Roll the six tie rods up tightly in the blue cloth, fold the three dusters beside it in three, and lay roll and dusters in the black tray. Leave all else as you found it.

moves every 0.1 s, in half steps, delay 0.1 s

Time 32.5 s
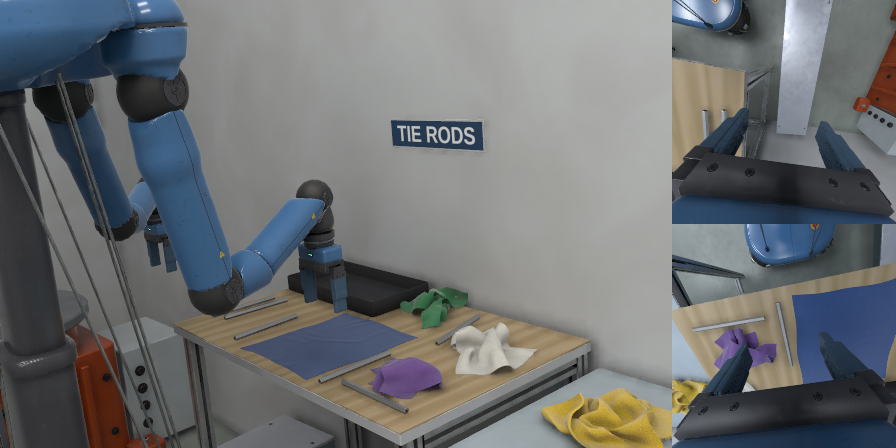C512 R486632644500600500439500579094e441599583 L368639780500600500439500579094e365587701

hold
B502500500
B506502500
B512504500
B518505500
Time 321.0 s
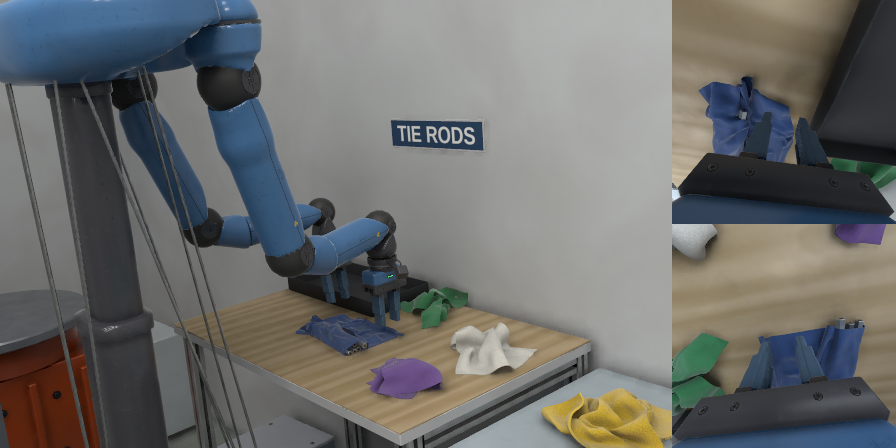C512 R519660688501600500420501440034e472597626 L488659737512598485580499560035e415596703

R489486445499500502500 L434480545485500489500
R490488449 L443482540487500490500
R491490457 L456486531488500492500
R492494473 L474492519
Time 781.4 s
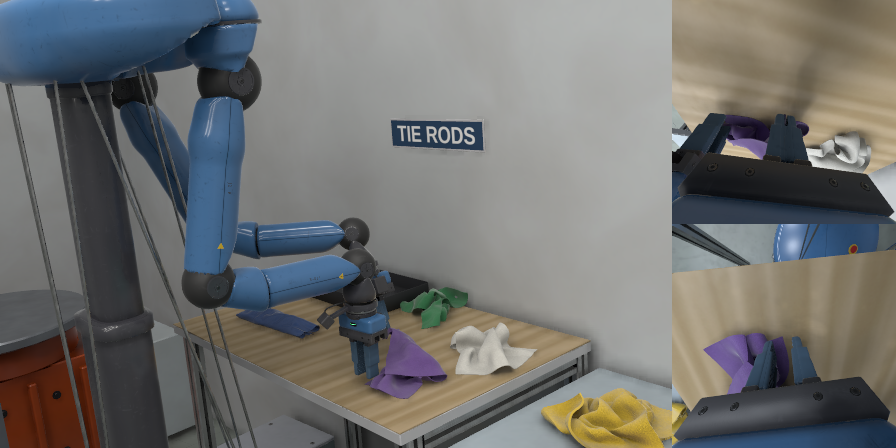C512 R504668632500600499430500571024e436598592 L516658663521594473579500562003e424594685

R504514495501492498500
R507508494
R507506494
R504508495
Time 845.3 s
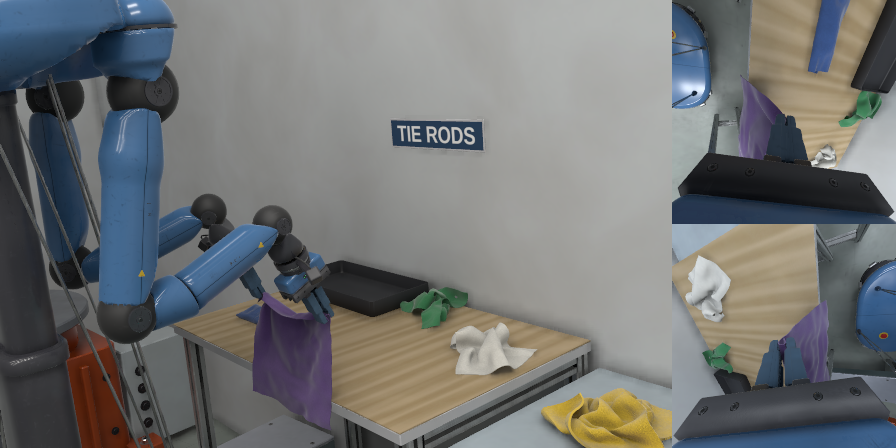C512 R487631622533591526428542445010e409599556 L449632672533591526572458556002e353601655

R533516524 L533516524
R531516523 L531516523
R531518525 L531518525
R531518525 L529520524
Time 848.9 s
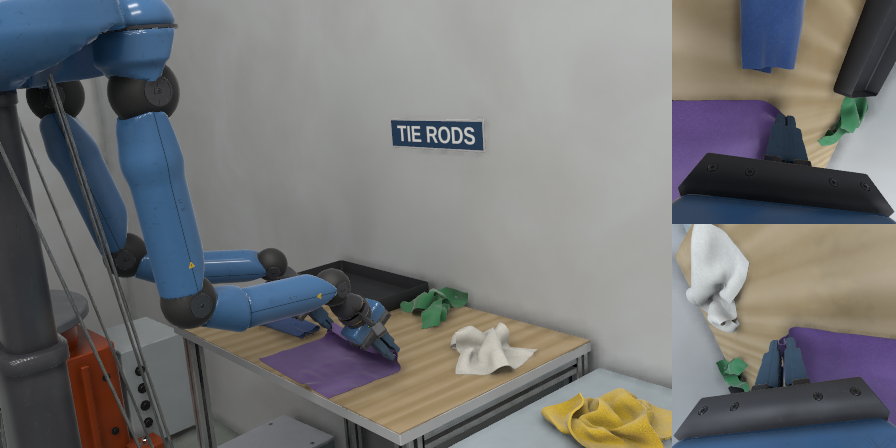C512 R519663645549579537437561452010e429601574 L483663699548579537563439549002e379599660

R482508487502500496500 L485510489
R483510488 L486510492501500498500
R485512489 L484512491
R485512489 L486512492
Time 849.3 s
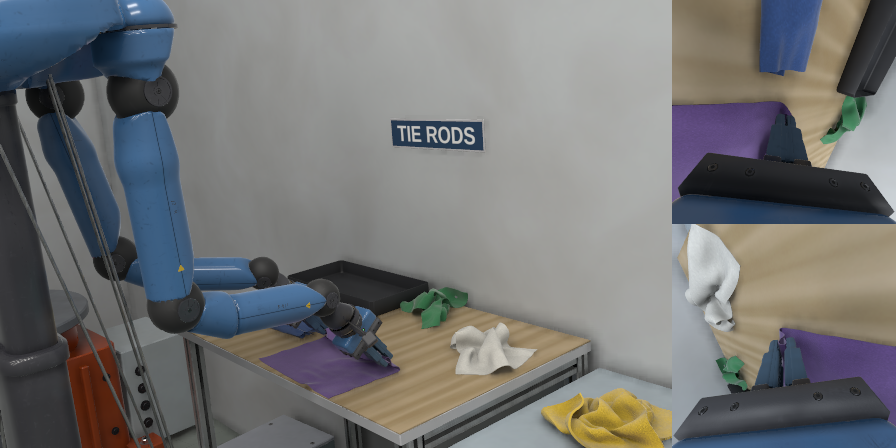C512 R515665643551577539439564453010e425601570 L480665697550577539561436547002e375600658

R485512489 L487510490
R484510491 L487512490
R484510491 L489510491
R492506494 L492506494
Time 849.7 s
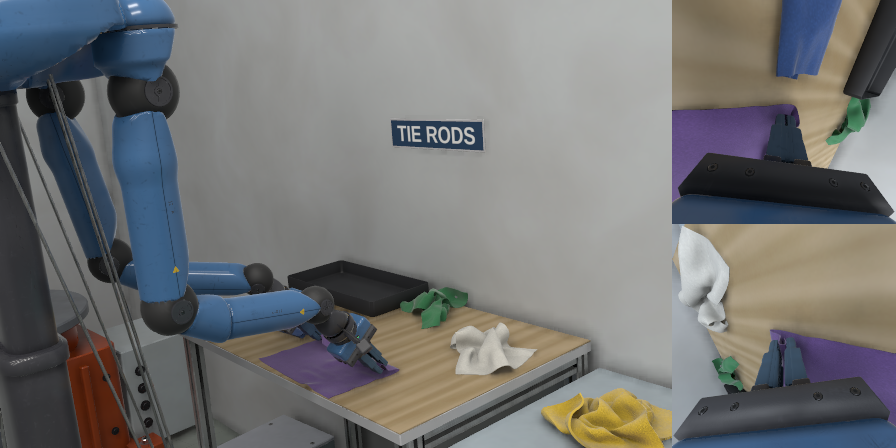C512 R511668640551577539439564453010e423601568 L477668695550577539561436547002e372600657

hold
hold
hold
R500498500492500512500 L499496502493500510500
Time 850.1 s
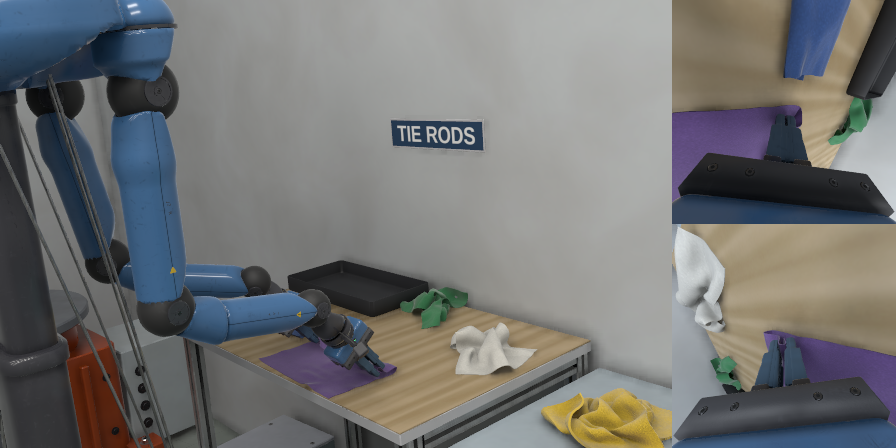C512 R510669640551577539439564453010e422601567 L476669694550577539561436547002e371600657

R500494500483500523500 L499494502484500521500
R500492500480500526500 L502492501480500526500
R500492500480500526500 L501494498479500528500
R500492500479500528500 L499492497479500528500
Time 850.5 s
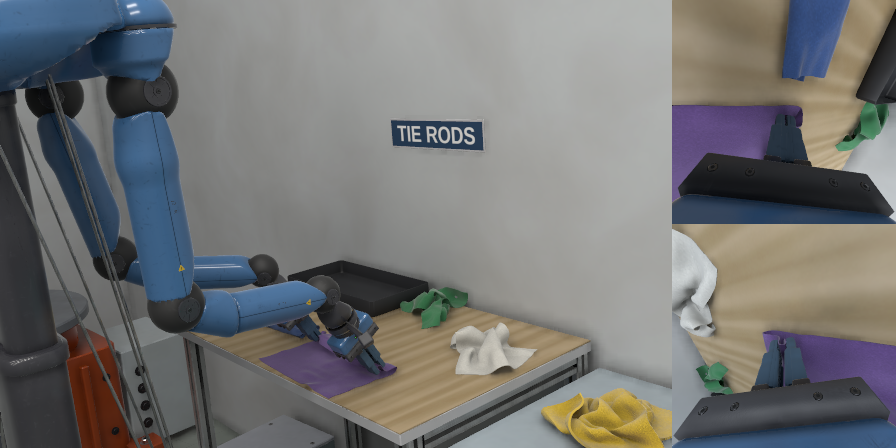C512 R510668639540586531432550447010e427601571 L476668694540586531568449553002e376599659

R498492499479500528500 L498490499479500528500
R499492497480500526500 L498492499479500528500
R499492497480500526500 L499494497480500526500
R500494500479500528500 L498496499480500526500
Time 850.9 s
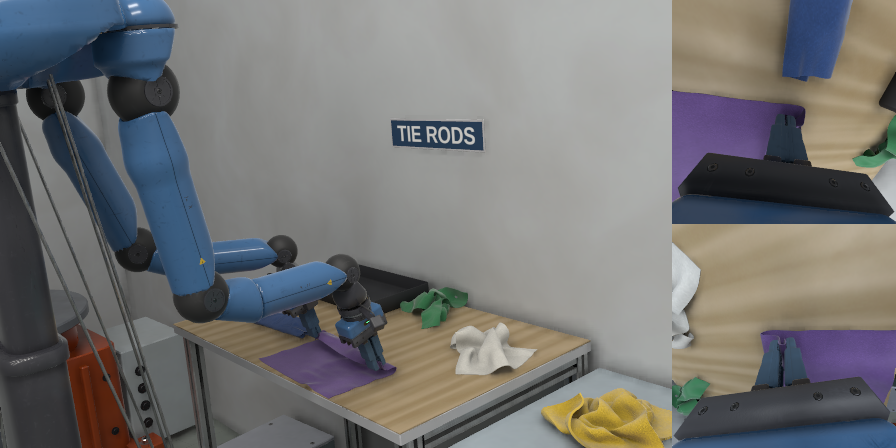C512 R510666639521596516424527441010e436600579 L476666694521596516576474559002e387596663

R500498500479500528500 L498496499479500528500
R500500500480500526500 L500498500479500528500
R502500501482500525500 L500502500480500526500
R503502503487500520500 L502504501485500519500
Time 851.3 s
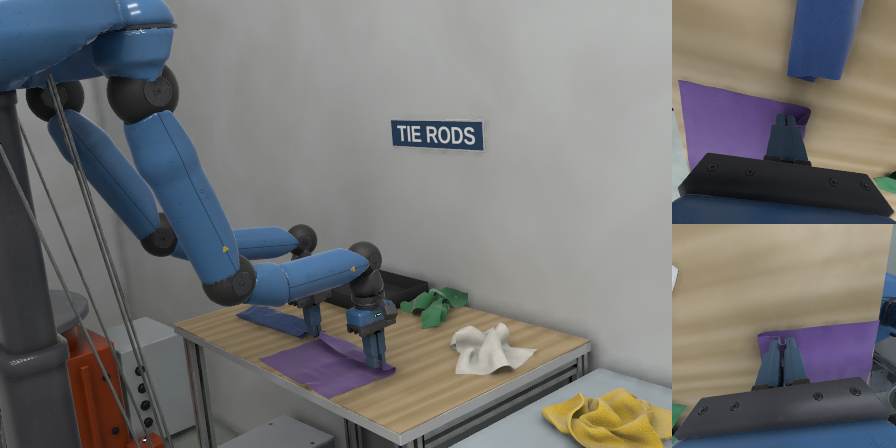C512 R510666639501600500421501439009e448596589 L475665694501600501579499561002e401589669

R505504504489500515500 L504504502490500513500
R505506504492500508500 L503506503494500508500
R506508505497500503500 L505508504498500505500
R508510506499500502500 L506508505498500504500
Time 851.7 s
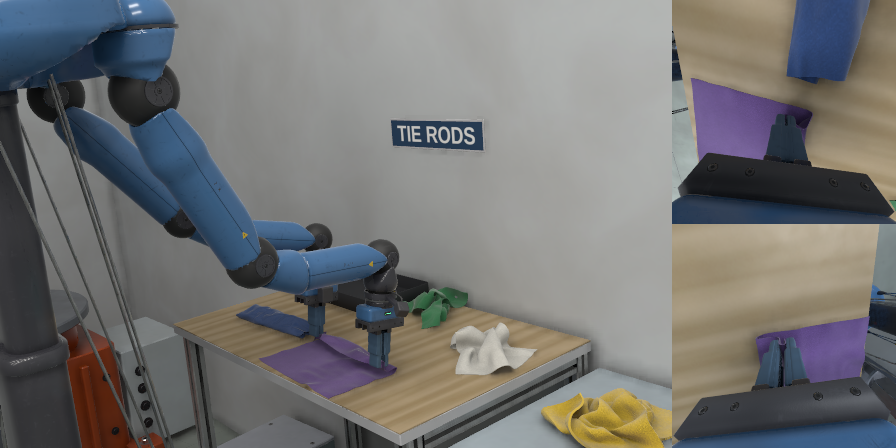C512 R511667640489599491422486439009e457591596 L476667694489599492578514561002e411582674

R508510506498500504500 L508508506
R510510507 L508510506497500501500
R510510507499500502500 L506510505497500503500
R505506504
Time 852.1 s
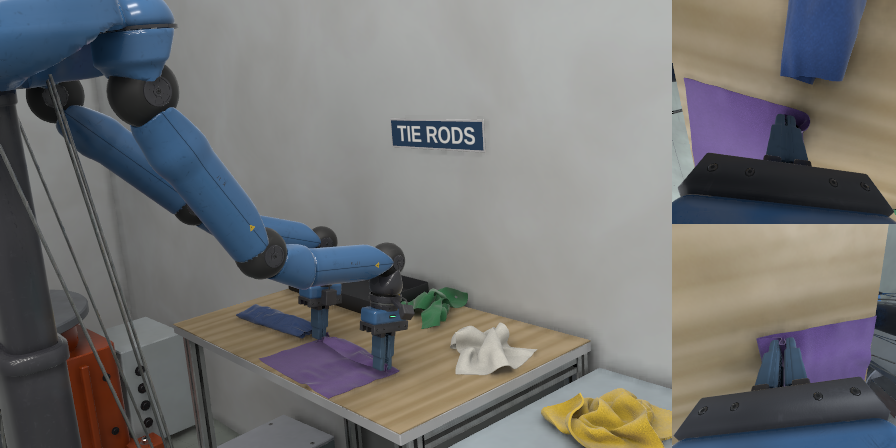C512 R513669641487599490422483440009e461588599 L477669695487599490578516560002e418575677

L500500500
hold
hold
hold
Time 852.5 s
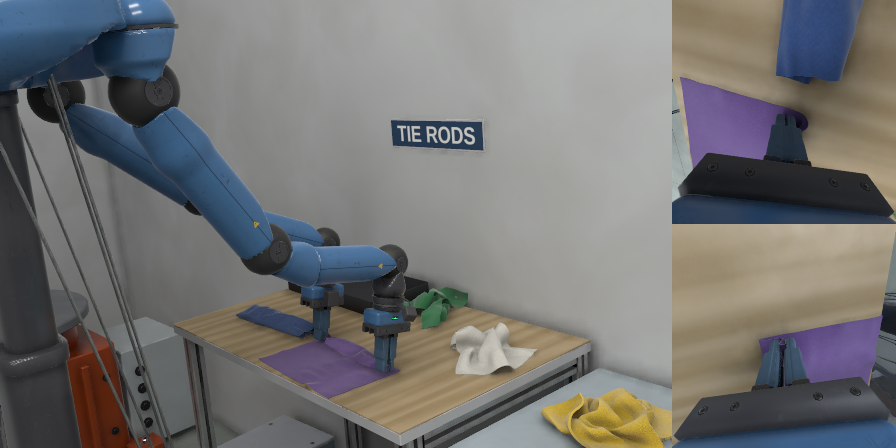C512 R514670642486598490422483440009e463587600 L478670696486598489578517560002e421571678

hold
R498500499500500500508 L498500499500500500510
R497498497501500498510 L495500498501500498512
R495496496502500496505 L494498495503500497500
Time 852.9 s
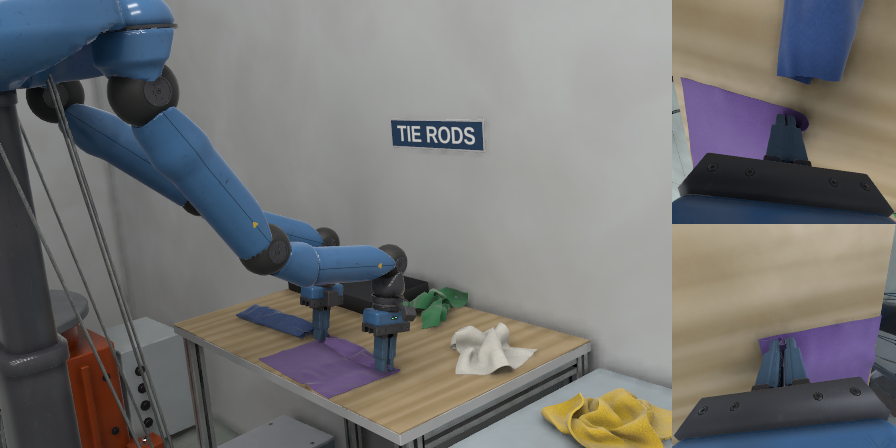C512 R513670642486598490422483440009e462587600 L478670696486599489578517560002e421572678

R494496495502500496512 L492496494503500497520
R492498494 L492496494
R493498497503500499514 L494498495501500498507
R495500498503500497500 L495498496502500496500
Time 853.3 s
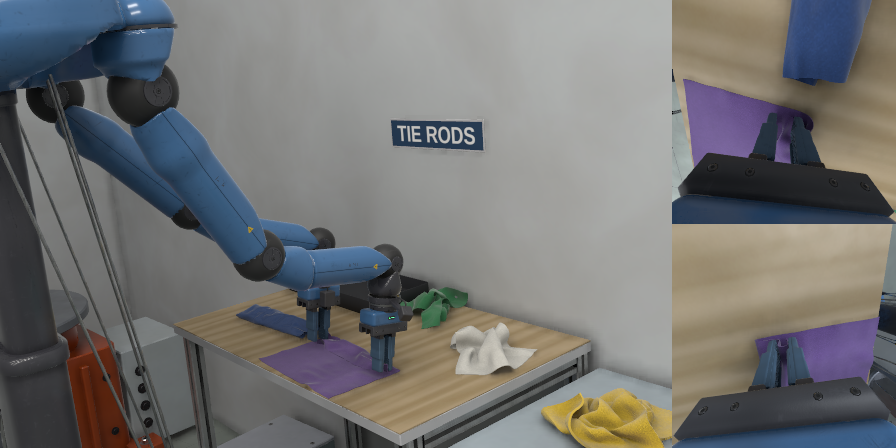C512 R512669641488599491422485440014e459589598 L476669695488599491578515561022e415579675

R495500496502500496516 L495498496502500496507
R495498496 L494498495
R494498495501500498507 L493498497503500499507
R495496496503500497500 L495498498503500497500
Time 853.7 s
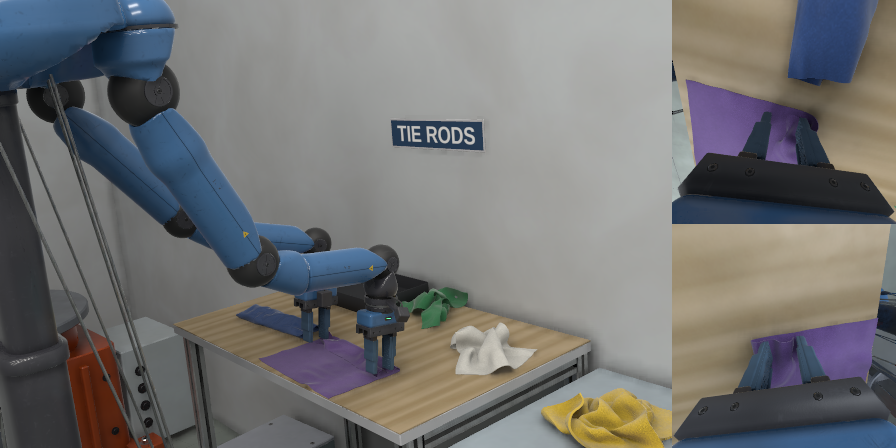C512 R511669640490599492422487439036e457591596 L475669694490599492579513561036e410583673

R495496496503500497507 L494498495502500496507
R494498495 L494498495
R495500496501500498500 L494498495501500498500
R498498499
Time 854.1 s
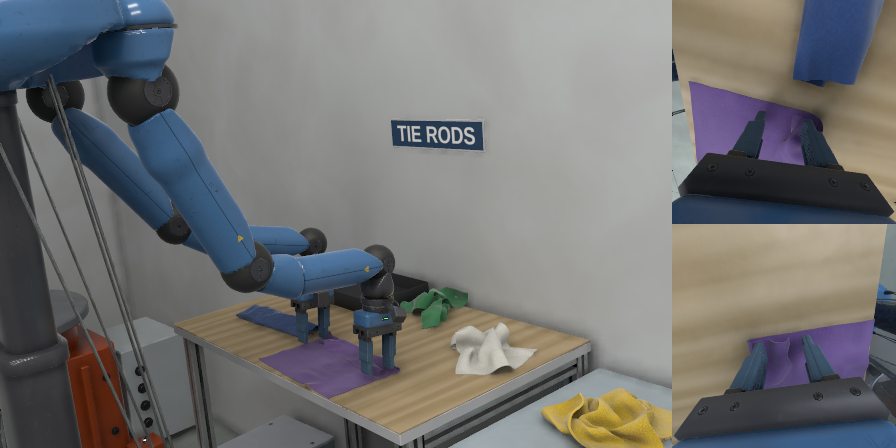C512 R510669639492599494421490439050e454593593 L474669693492600494579510561050e407585672

hold
R498500499
hold
R500500500
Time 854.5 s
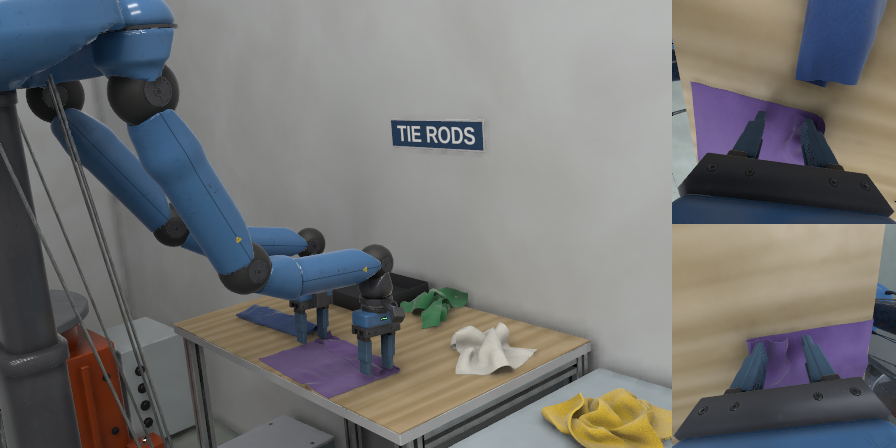C512 R510669639493600494421491439050e453593593 L473669693493600494579509561050e405586671

hold
R499500502503500497494 L505502502503500497494
R498504504507500490500 L515504506509500491500
R497506503508500488492 L516506509509500489492
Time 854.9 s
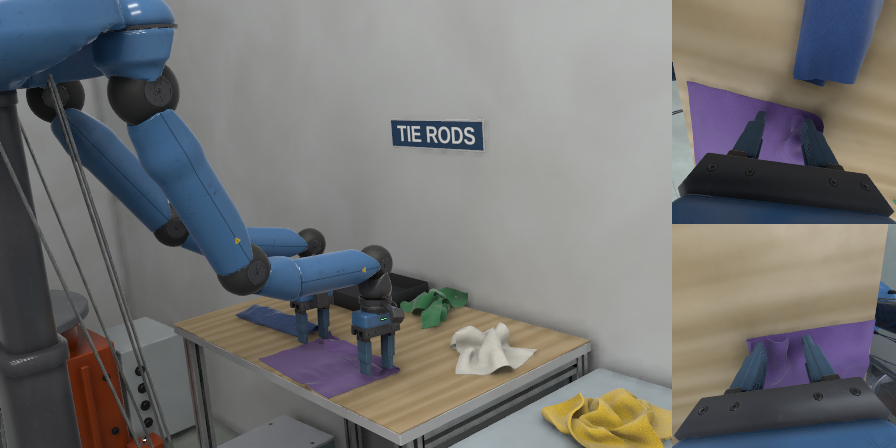C512 R510669639495600496421493439050e453594592 L475669693495600496579507561050e405586671

R497508503506500492500 L510508507506500492500
R498510504 L505508502
R499512502 L502510501
R502508501502500501495 L502510501500500500495
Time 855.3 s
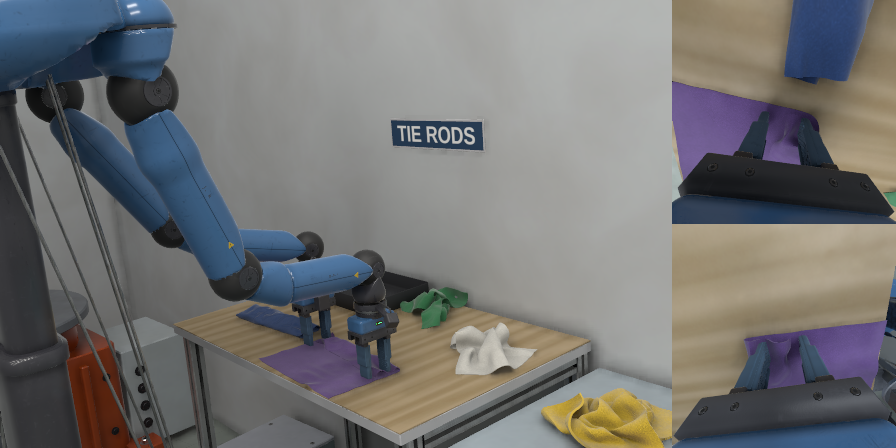C512 R509671640500600499421499439042e449595590 L476671694500600500579501561042e405587670

R504504502 L504506502
R504502502500500500495 L504502502500500500495
R505502504 L503502503
R505502504500500500495 L503502503500500500495
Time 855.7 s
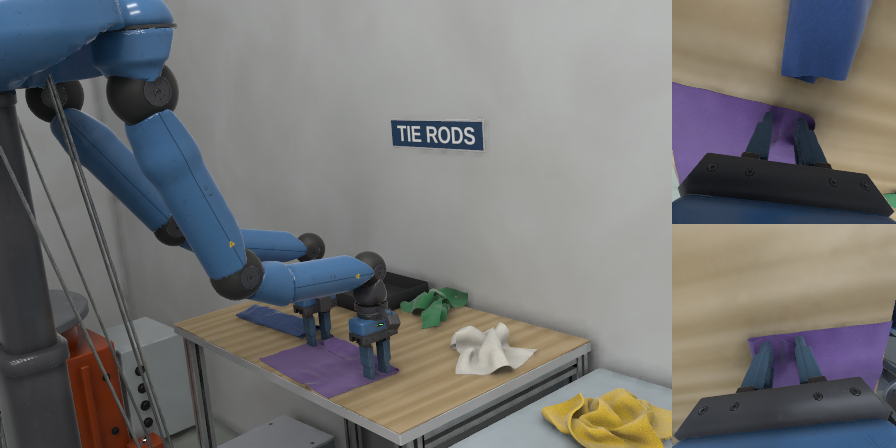C512 R510672640500600500421500439032e450595591 L477672695500600500579500561032e406586671

R505502504 L505502504
R505502504500500500494 L505502504500500500494
R505502504 L505502504
R504502502500500500495 L505502504499500502495
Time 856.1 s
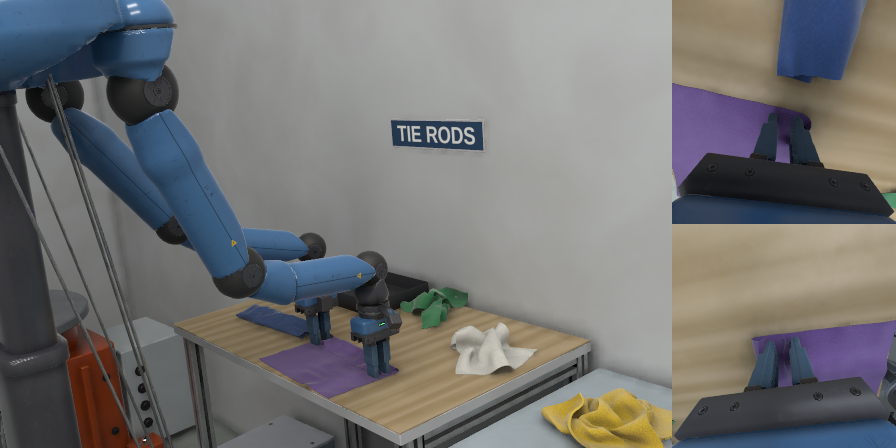C512 R511672641500600500421500439020e451595591 L478672695500600500579500561021e407585671

R505502502 L505502504
R505502504499500502495 L503502503500500500495
R505502504 L505502504
R505502504500500500496 L505502504500500500497
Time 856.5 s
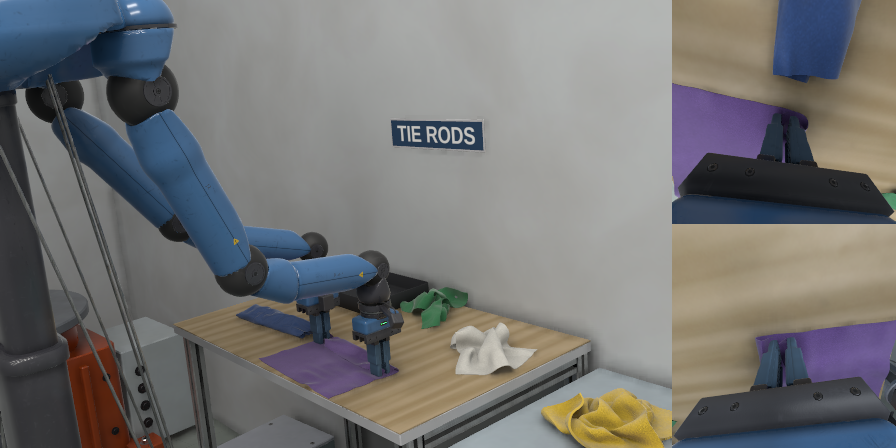C512 R512672642500600500421500439012e452594592 L479672696500600500579500561011e409584672

R505502504 L505502504
R505502504500500500495 L505502504500500500495
R506502505500500500495 L505502504
hold
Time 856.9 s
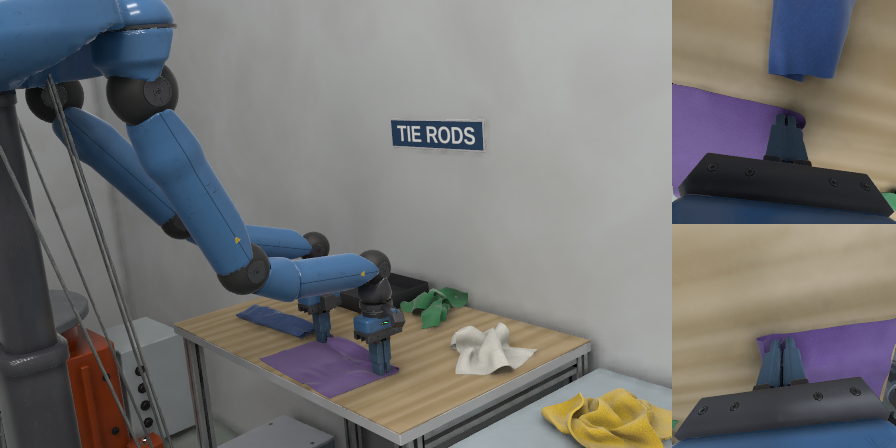C512 R512672642500600500421500439007e453593593 L480672697500600500579500561002e410583673

hold
L502502501
hold
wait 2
R497496497 L495496498
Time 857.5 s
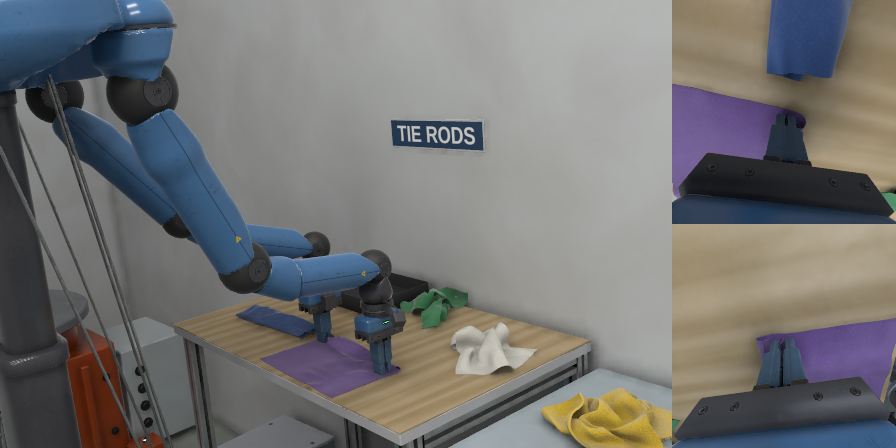C512 R513672643500600500421500439007e453593593 L480672697500600500579500561002e411582673

R494490495 L489490495
R492488494 L484488491
R490490493 L483490490
R489494491 L481496489
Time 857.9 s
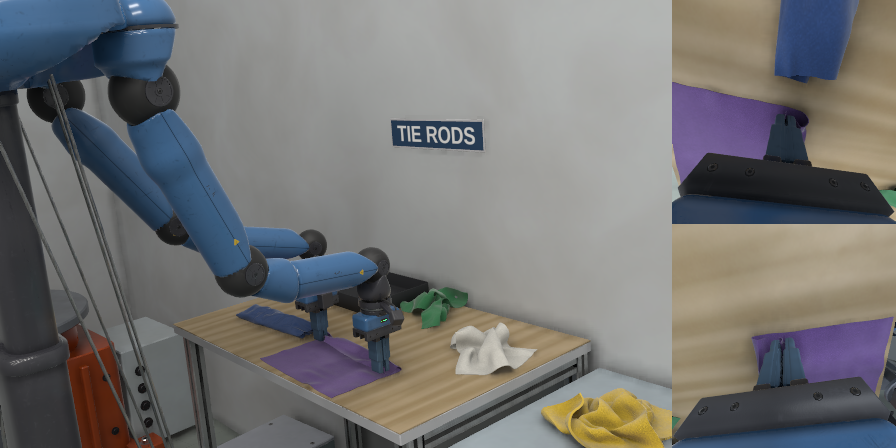C512 R512670642500600500421500439007e452594592 L478670696500600500579500561002e406586671

R489498491 L481498489
R489502491 L481500489
R488502492 L481502489
R488502492 L482502487
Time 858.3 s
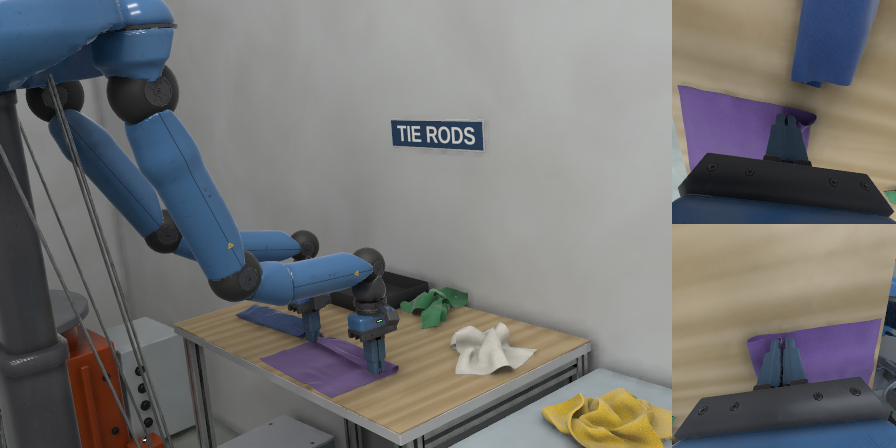C512 R509670640500600500421500439007e449595590 L474669693500600500579500561002e401589669

R489502491 L482502487
R489500491 L481502489
R489502491 L481502489
R494502495
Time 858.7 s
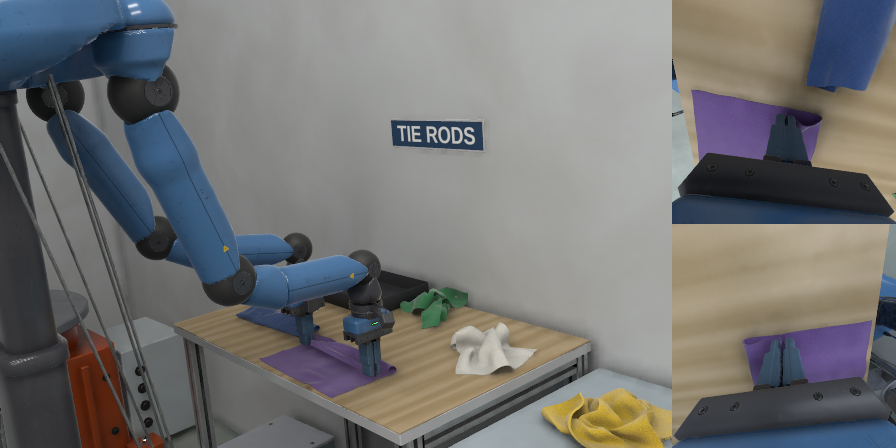C512 R507670638500600500421500439007e446597588 L470670691500600500579500561002e396592667

L496500498
hold
hold
R496498498500500500503 L496500498500500500510
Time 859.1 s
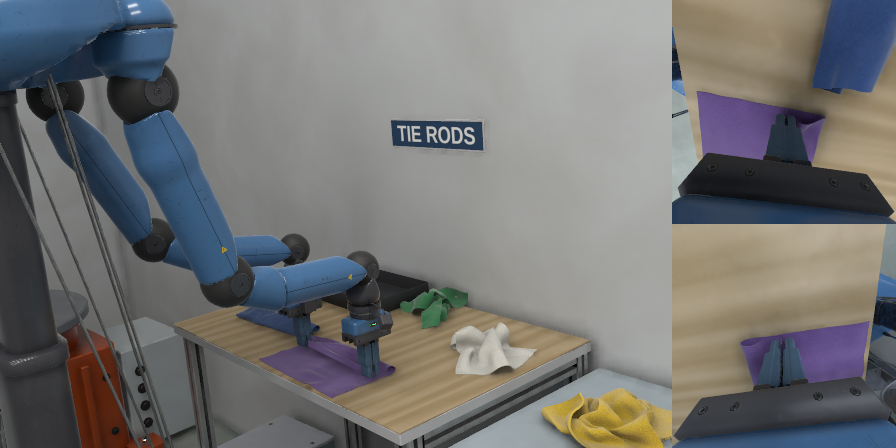C512 R506670637500600500421500439007e446597587 L469670690500600500579500561002e394593666

R494496495500500500512 L494498495500500500517
R492496494 L492496494
R494498495500498500521 L492496494500500500526
R494498495 L492498494
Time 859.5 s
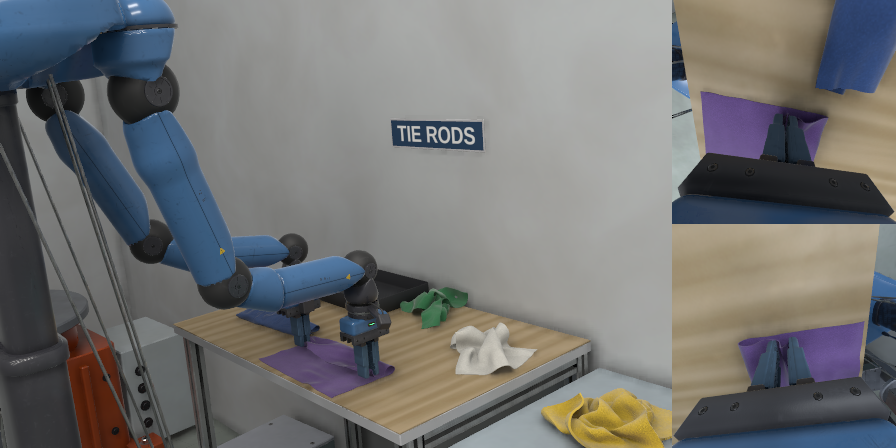C512 R505670637500600500421500439023e445597586 L467670689500600500579500561014e393593666

R495496496500500500504 L495496496500500500511
R499486497 L499486497
R504478502 L502478501
R512476508499500502500 L511476509499500502500
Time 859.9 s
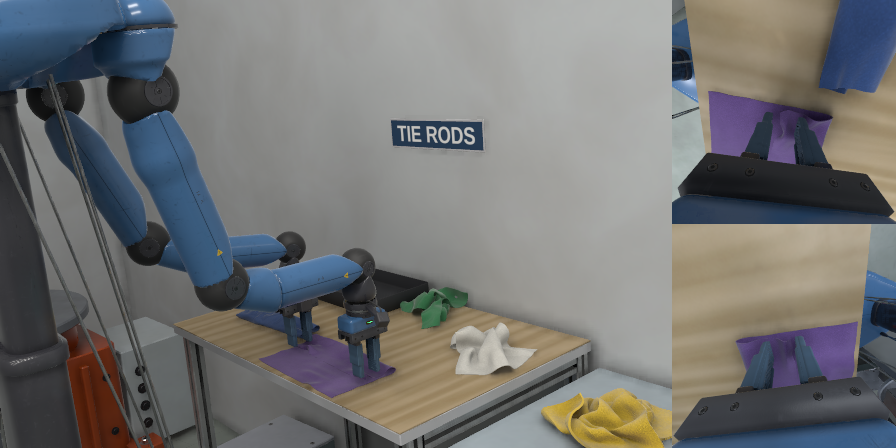C512 R504668636500600500421500439032e443598585 L467667689500600500579500561032e391594665

R522478514 L522480519497500503500
R532490521497500503500 L532490527496500505500
R539502526496500505500 L536502531
R539504526496500505500 L535504529498500504500
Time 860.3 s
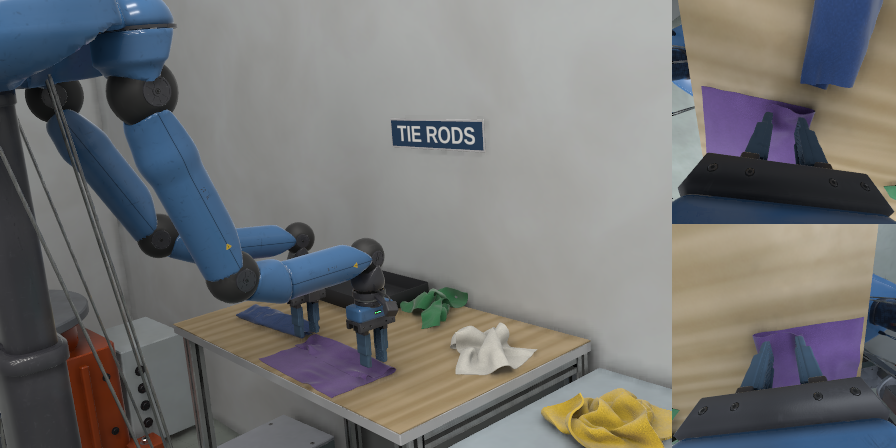C512 R510664639498600498421497439032e448596589 L472664693498600498579503561032e397591668

R530504520 L529504524498500504500
R515502511499500502500 L514500513
R504498502 L503498503500500500500
hold
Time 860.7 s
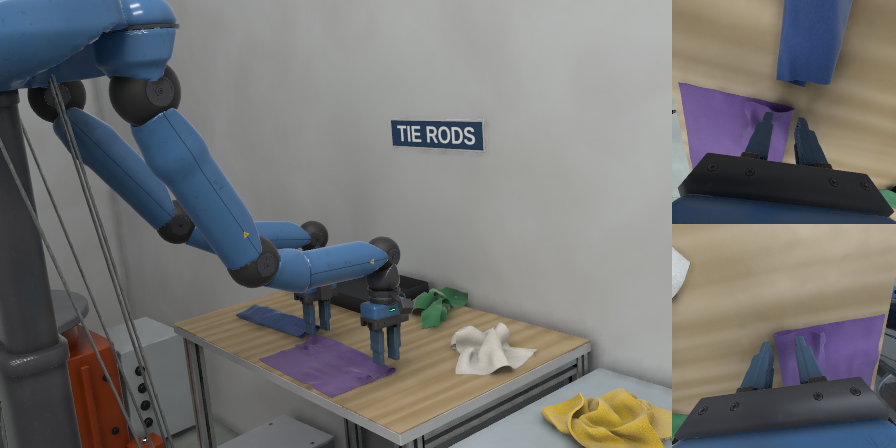C512 R515666643495600496421494439032e457591596 L477665697495600497579505561032e407585672

hold
R498500499
L500500500
R501502503
